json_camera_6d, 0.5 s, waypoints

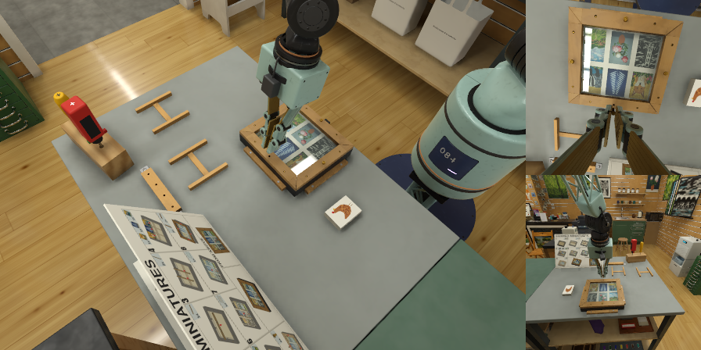R 21 -81 814, -18 61 77, 62 68 -39, 8. Base. Camera 1583, 1 -51 -86
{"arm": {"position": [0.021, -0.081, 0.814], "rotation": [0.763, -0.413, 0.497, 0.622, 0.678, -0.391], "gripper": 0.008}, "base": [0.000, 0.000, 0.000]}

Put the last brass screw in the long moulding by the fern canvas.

{"arm": {"position": [0.020, -0.072, 0.829], "rotation": [0.767, -0.409, 0.494, 0.622, 0.663, -0.416], "gripper": 0.000}, "base": [0.000, 0.000, 0.000]}
